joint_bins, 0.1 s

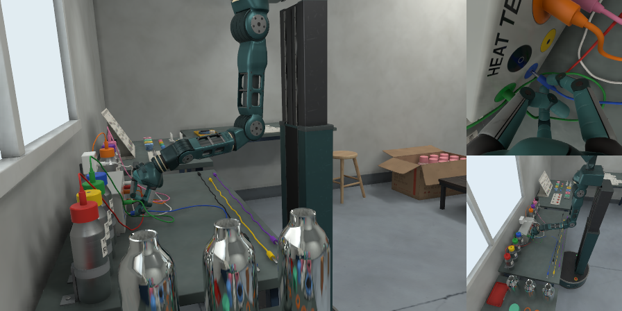R joints -16 -3 89 -37 -25 -140, 513 76 51, 45 0 -89, -89 0 -45, 22, tips 0 30 106, 12 7 151, -12 7 151. Torso joints 763. Base. Camera 497 1277 447, -25 -95 -20, -96 26 -5

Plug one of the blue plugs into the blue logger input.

128 130 126 128 128 129 12 128 128 128 128 128 128 128 128 128 128 128 128 128
